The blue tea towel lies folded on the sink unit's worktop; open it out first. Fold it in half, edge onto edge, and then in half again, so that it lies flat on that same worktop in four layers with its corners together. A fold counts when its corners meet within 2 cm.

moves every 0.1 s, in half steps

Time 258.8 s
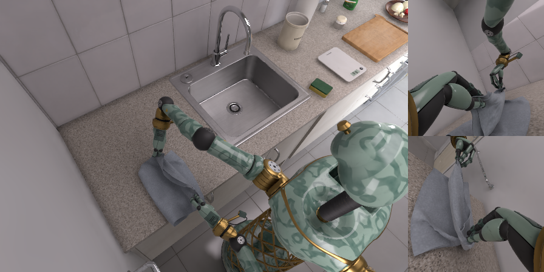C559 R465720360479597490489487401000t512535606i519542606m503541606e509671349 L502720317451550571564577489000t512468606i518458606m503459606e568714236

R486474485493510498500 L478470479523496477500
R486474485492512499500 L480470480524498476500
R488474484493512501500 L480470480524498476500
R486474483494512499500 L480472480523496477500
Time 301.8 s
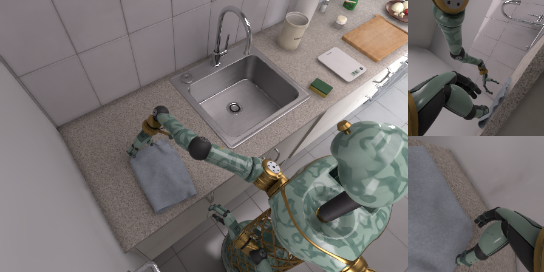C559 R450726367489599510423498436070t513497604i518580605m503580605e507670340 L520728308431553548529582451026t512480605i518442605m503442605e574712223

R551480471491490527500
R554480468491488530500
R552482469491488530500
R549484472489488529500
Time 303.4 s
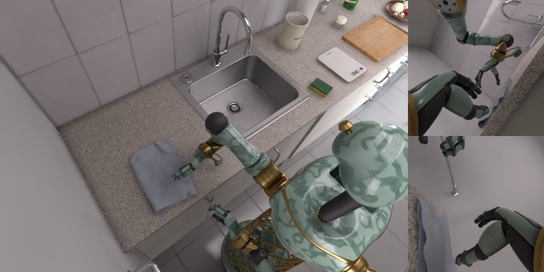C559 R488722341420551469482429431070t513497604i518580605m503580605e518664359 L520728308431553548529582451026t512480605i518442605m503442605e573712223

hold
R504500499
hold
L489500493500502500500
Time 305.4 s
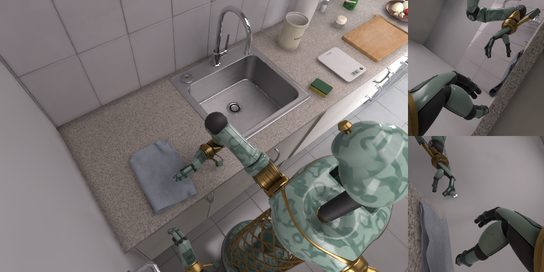C559 R488722340419550468483429432070t513497604i518580605m503580605e518665360 L485734288440555558521581445026t512480605i518442605m503442605e562703241

hold
L510498500
hold
hold
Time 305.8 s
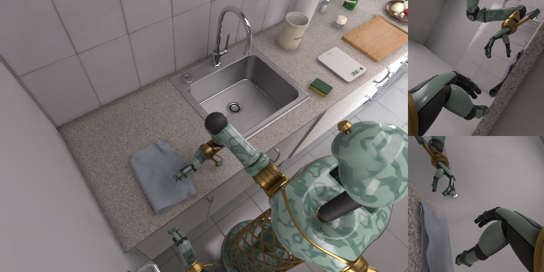C559 R488722341419550468483429432070t513497604i518580605m503580605e518665360 L485734288439555558522581445026t512480605i518442605m503442605e562703241

R502498499500498497500
R497498500503498488500 L513500500503494498500
R494498499503498478500 L521498504504490495500
R492496499505496474500 L524496504505490494500
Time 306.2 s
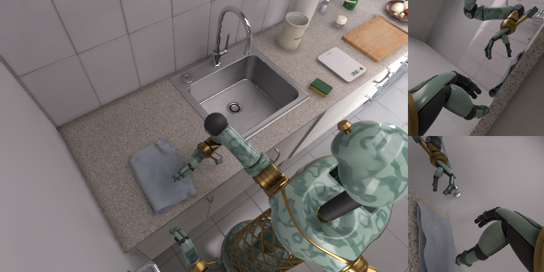C559 R487722341427560467476432430070t513497604i518580605m503580605e518661357 L487734289438556556526581448026t512480605i518442605m503442605e563702236

R492496499505496471500 L524496504505488494500
R490496500505496471500 L522498506505488494500
R490498500503496472500 L522496506505490494500e516520478
R490498500503496472500 L521496507505488494500e518528481
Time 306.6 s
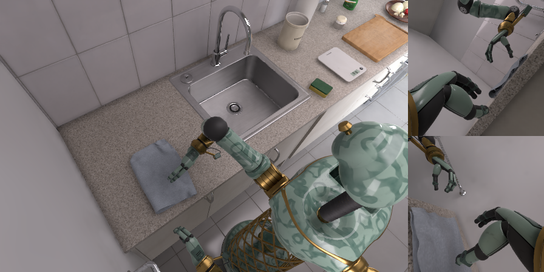C559 R485722340443575467465442427070t513497604i518580605m503580605e517656349 L491733290436557552535582454026t512480605i518442605m503442605e566704229

R491498502505496474500 L522498506504488495500
R492498499505498474500 L522498506505488496500
R492498499505498471500 L521496504506488495500
R490496500505496471500 L521496504505488494500e522538498
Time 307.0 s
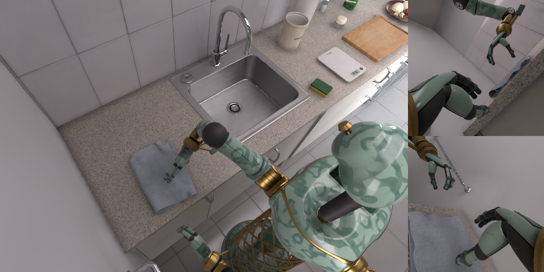C559 R482722341462587469455453424070t513497604i518580605m503580605e516653342 L494733291434558548543582461026t512480605i518442605m503442605e572712225

R490498500503496472500 L521496507504490495500e517530502
R487502500503496472500 L520494510505492496500e508512501
R486504498506496472500 L518496506505490496500e499496498
R482508496514498479500 L514500502502492496500e496494498
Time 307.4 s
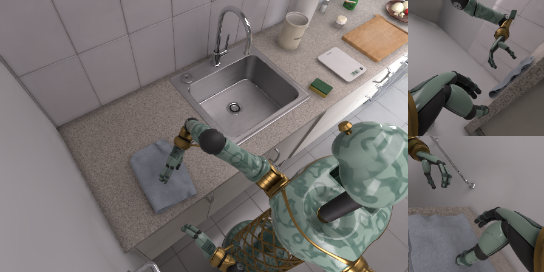C559 R479723341482595473449467420070t513497604i518580605m503580605e514654337 L498733292433559545548581467026t512480605i518442605m503442605e574715224

R481514495521500484500
R478516494525502483500
R475518494526500485500 L506498501
R476520496526500485500
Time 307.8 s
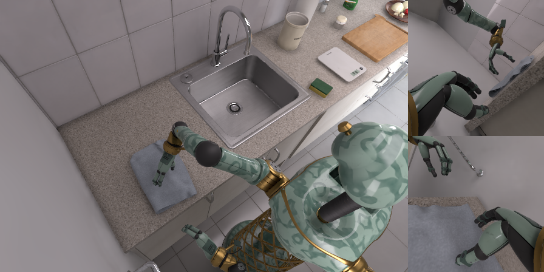C559 R474727340493599489446487417070t513497604i518580605m503580605e511656329 L498733292433559545549581467026t512480605i518442605m503442605e574715224

R481522495525500486500
R488522497514500492500
R496522498
R501522502
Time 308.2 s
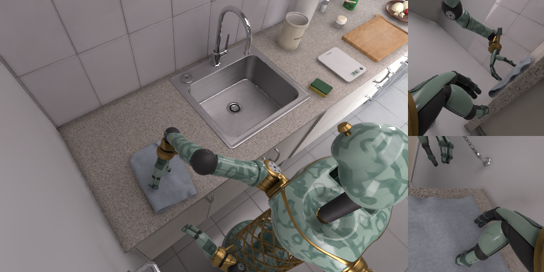C559 R471733340501600500446500416070t513497604i518580605m503580605e509660325 L498733292433559545549581467026t512480605i518442605m503442605e574714224

R504520502
R504512499
hold
hold
hold
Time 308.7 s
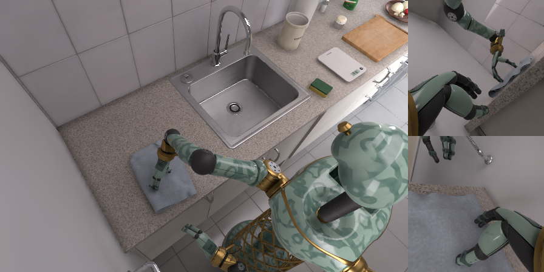C559 R471735340500600500446500416070t513497604i518580605m503580605e508662325 L498733292433559545549581467026t512480605i518442605m503442605e574714224

hold
R501500502 L503498500
L501498502
hold
hold
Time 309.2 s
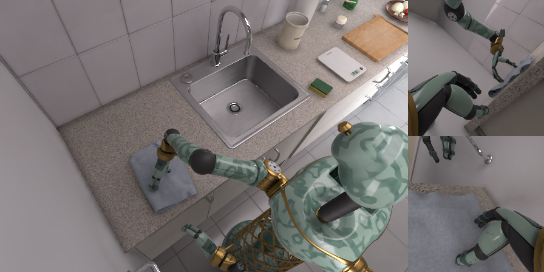C559 R471735340500600500446500416070t513497604i518580605m503580605e508662326 L498733292433559545549581467026t512480605i518442605m503442605e574714224

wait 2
R503500500
R503502500
R504504499
R504504499
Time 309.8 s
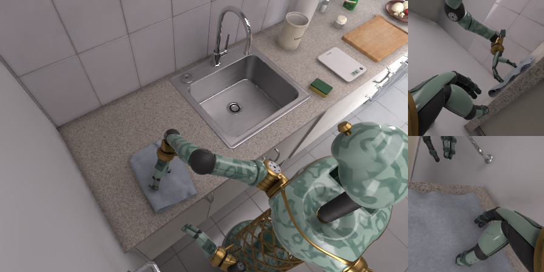C559 R471736340500600499446500416070t513497604i518580605m503580605e508663326 L498733292433559545549581467026t512480605i518442605m503442605e574714224

R504504499
hold
R504502499
R507502499t500501500
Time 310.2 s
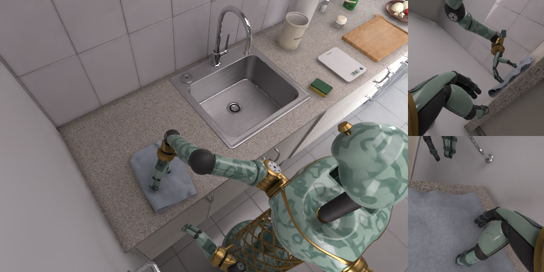C559 R471736340500600499446500416070t513497604i518580605m503581605e508663326 L498733292433559545549581467026t512480605i518442605m503442605e574714224

R513502497
R521502491
R529502488
R536504487
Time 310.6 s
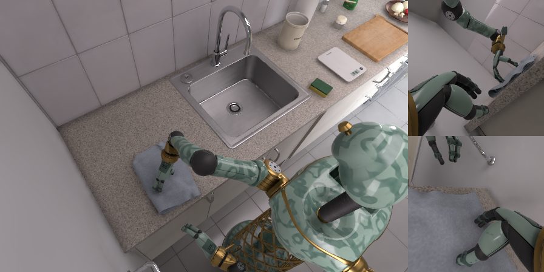C559 R475736339500600500446499416070t512498604i518580605m503581605e509661324 L498733292433559545549581467026t512480605i518442605m503442605e574715224

R540502486m500500501
R540502486
R539504485
R537504486m501499501
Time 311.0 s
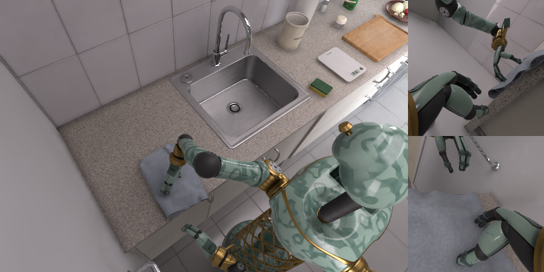C559 R483736336499600499446499416070t512498604i518580605m503582605e511658321 L498733292433559545549581467026t512480605i518442605m503442605e574715224

R531504488t502500501
R524504492
R519504495m501498500
R515504496
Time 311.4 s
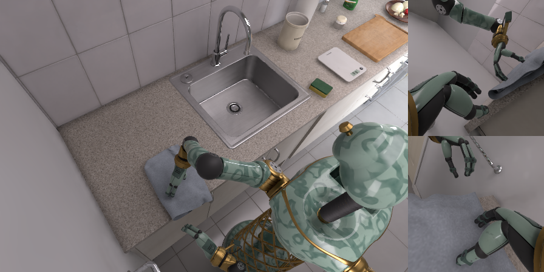C559 R487736334499600499446499416070t512498605i518580605m503581605e512656320 L498733292433559545549581467026t512480605i518442605m503442605e574715224

hold
hold
Rt503501499
hold
hold
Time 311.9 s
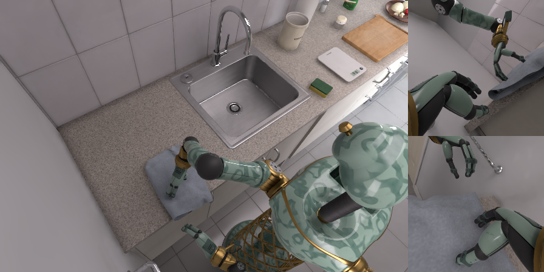C559 R487736334500600499446499416070t513498604i518580605m503581605e512656319 L498733292433559545549581467026t512480605i518442605m503442605e574715224

hold
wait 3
R507502499t501500501m501499501
R510504497502500499500
R514504492t500500501
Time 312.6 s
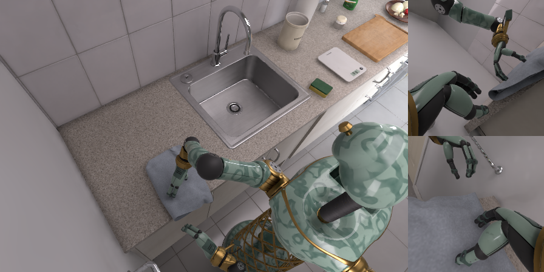C559 R488736333500600499446499416070t513498605i518580605m503581605e512656319 L498733292433559545549581467026t512480605i518442605m503442605e574714224

R520504487
R523504484
R523504484
R520504487t501501500m501499500
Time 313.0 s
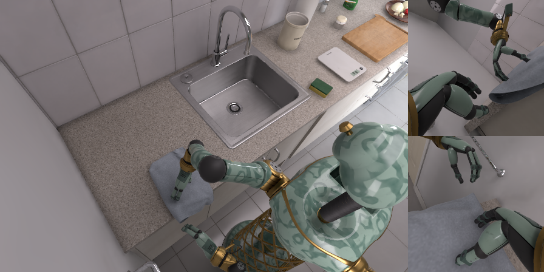C559 R492736330499600500446499416070t513497605i518580605m503580605e514655317 L498733292433559545549581467026t512480605i518442605m503442605e574715224

R515504491
R511504494
hold
hold
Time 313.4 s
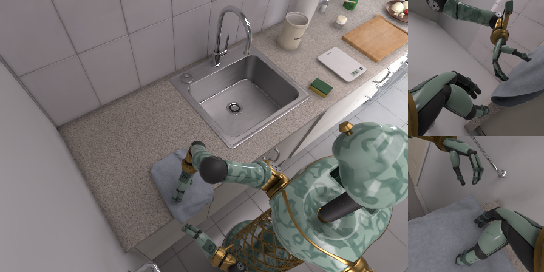C559 R493736330500600500446500416070t513498605i518580605m504580605e514654316 L498733292433559545549581467026t512480605i518442605m503442605e574715224

hold
Rm501500500
hold
Rt501501500m501500501
hold
Ri500501500m500500501
hold
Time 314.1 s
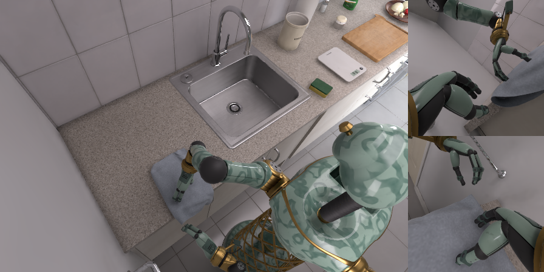C559 R493736330500600500446499416070t513498605i518581605m504580605e514654316 L498733292433559545549581467026t512480605i518442605m503442605e574715224

hold
R504502499m500501500
Ri500499500
hold
R504504499t500501499
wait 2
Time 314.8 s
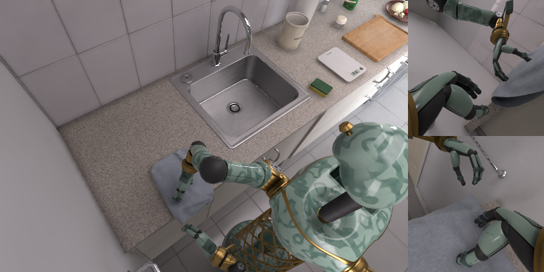C559 R493736330500600500446499416069t513499604i518581605m503581605e514654316 L498733292433559545549581467026t512480605i518442605m503442605e574714224

Rm501500501
Rt501500501
L501502504504500505500
L497506512507498512500
L495510516509498515500
